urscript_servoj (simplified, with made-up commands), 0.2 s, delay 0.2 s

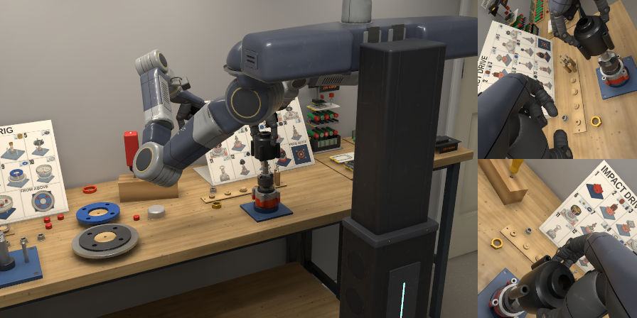R joints 21 79 -88 110 46 -87 77, 440 4 235, -3 0 -100, 98 20 -3, 59, tips 15 11 124, 24 84 126, 6 85 125, -10 43 56, -22 42 51. L joints 43 56 -41 88 76 -103 -44, 496 204 274, 0 -1 -100, -32 95 -1, 9, tips 18 -30 107, 18 -64 108, 6 -43 74, -10 -40 66, -21 -39 60. Torso joints 669. Base. Camera -891 692 743, 85 -39 -36, -42 -91 -2
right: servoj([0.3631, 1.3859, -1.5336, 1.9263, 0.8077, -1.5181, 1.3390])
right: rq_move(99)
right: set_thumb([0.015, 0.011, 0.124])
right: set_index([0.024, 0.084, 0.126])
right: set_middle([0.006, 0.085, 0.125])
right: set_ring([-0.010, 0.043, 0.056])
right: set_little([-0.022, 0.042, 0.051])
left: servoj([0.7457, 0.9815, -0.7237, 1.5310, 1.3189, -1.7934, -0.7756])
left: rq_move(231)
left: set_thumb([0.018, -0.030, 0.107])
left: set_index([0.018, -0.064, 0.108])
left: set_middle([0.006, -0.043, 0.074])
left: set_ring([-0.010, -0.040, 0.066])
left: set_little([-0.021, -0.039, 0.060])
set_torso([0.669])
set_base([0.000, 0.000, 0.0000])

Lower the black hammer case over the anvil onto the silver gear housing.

right: servoj([0.3557, 1.3262, -1.6060, 1.9233, 0.7115, -1.4938, 1.3825])
right: rq_move(137)
right: set_thumb([0.016, 0.031, 0.122])
right: set_index([0.023, 0.074, 0.125])
right: set_middle([0.006, 0.075, 0.123])
right: set_ring([-0.010, 0.044, 0.055])
right: set_little([-0.021, 0.042, 0.051])
left: rq_move(232)
left: set_little([-0.021, -0.039, 0.059])
set_base([0.000, 0.000, 0.0001])
